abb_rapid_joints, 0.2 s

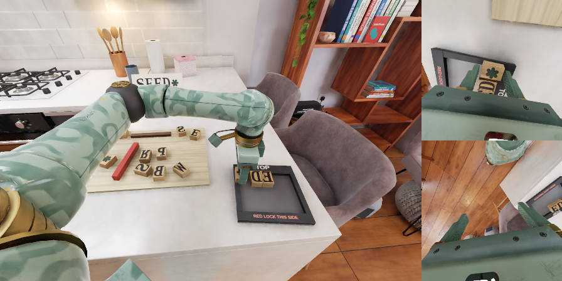R joints 125 56 -78 125 -110 138 -157, 341 -231 254, 0 0 -100, 0 100 0, 110. L joints 97 37 -90 105 124 -109 43, 478 153 43, -1 0 -100, 86 51 -1, 54. Torso joints 297. Base. Head 34 39. Camera 154 47 433, 64 43 -63, 56 -83 0
T_ROB_R: MoveAbsJ [125.2,56.2,-77.9,124.7,-109.9,138.3,-157.2], vmax, fine, tool0;
T_ROB_R: g_MoveTo 110.0;
T_ROB_L: MoveAbsJ [96.5,37.3,-89.5,104.5,123.5,-109.2,42.9], vmax, fine, tool0;
T_ROB_L: g_MoveTo 53.7;
Set_torso [296.6];
Set_base [0.0,0.0,0.0];
Set_head [33.8,39.3];

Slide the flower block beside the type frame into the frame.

T_ROB_L: MoveAbsJ [96.5,37.2,-89.6,104.5,123.5,-109.1,42.9], vmax, fine, tool0;
T_ROB_L: g_MoveTo 5.0;
Set_base [0.0,0.1,0.0];
